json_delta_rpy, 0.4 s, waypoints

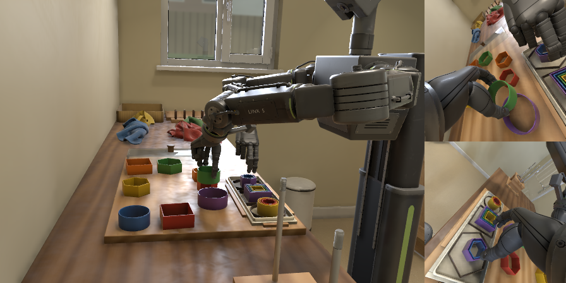R 383 53 96, 2 -1 -100, 12 99 0, 63, tips 13 2 105, 20 78 106, 5 78 105, -8 34 55, -18 33 49. L 513 120 103, 1 0 -100, -27 96 -1, 55, tips 13 -6 105, 20 -74 105, 6 -73 105, -8 -35 48, -18 -35 43. Base. Camera 653 1009 388, -16 -96 -22, -99 15 4

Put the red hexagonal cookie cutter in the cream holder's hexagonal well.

{"right": {"position": {"x": 94.3, "y": -16.3, "z": -7.8}, "rotation": {"roll": 0.4, "pitch": 1.1, "yaw": -9.0}, "grip": 0.81, "thumb": {"thumb_x": -0.2, "thumb_y": -1.4, "thumb_z": -0.9}, "index": {"index_x": 0.0, "index_y": 1.0, "index_z": -0.9}, "middle": {"middle_x": 0.0, "middle_y": 0.9, "middle_z": 0.0}, "ring": {"ring_x": 0.0, "ring_y": 0.1, "ring_z": 0.7}, "little": {"little_x": 0.3, "little_y": -0.1, "little_z": 0.7}}, "left": {"position": {"x": -88.8, "y": 67.4, "z": -1.5}, "rotation": {"roll": 0.0, "pitch": 0.8, "yaw": -0.2}, "grip": 0.50, "thumb": {"thumb_x": 0.8, "thumb_y": -13.0, "thumb_z": -0.4}, "index": {"index_x": -0.5, "index_y": 5.8, "index_z": 0.0}, "middle": {"middle_x": -0.1, "middle_y": 6.1, "middle_z": -0.4}, "ring": {"ring_x": -0.1, "ring_y": -0.1, "ring_z": -0.1}, "little": {"little_x": 0.5, "little_y": 0.7, "little_z": 0.5}}, "base": {"forward": -0.1, "left": -0.2, "turn_left": 0.0}}
